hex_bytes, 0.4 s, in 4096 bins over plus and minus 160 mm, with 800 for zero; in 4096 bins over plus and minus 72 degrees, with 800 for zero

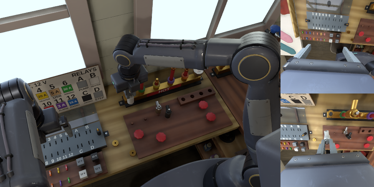R -29 685 425, 0 100 0, 89 0 45, 14. L -252 607 225, 0 100 0, 94 0 35, 110. Base. Camera 884, 1 85 53, 100 -1 0

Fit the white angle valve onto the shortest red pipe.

99AB8E60380480185EF0B800800800800800800000800800800
